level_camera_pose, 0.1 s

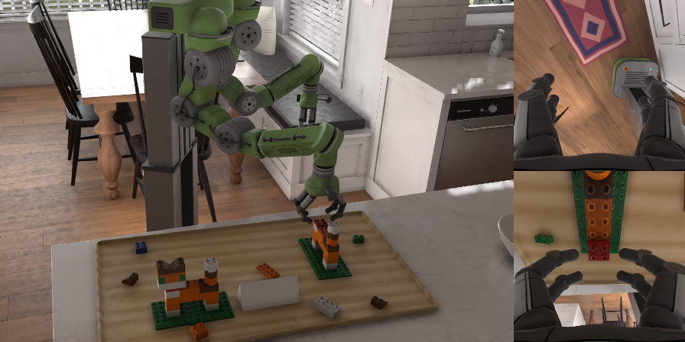R 206 879 1429, 0 100 5, -97 2 -25, 53, tips 19 -34 134, 18 34 134, -18 33 133, -18 -34 134. L 231 909 2174, 0 100 0, -20 0 -98, 126, tips 18 74 147, 18 -74 147, -18 -74 147, -18 74 147. Base. Camera 982, 1 46 89, 100 -3 0
R551720607500600505403502475053t500500500i500500500m500500500r500500500 L558727794500600500480500402126t500500500i500500500m500500500r500500500 B500500500

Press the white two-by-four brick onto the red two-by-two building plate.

R551720607500600505403501475053i500500499
